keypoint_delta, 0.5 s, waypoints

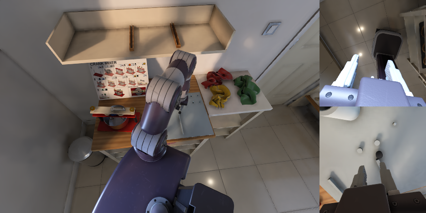R 133 805 491, -1 100 -1, 99 1 -13, 31. L -393 603 -171, 0 100 0, 40 0 92, 60. Base. Head -67 58. Camera 896, 0 85 53, 100 0 0

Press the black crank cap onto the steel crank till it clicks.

R520526502502501506500500498 L500500500500500499500500499 B500500500 E501500
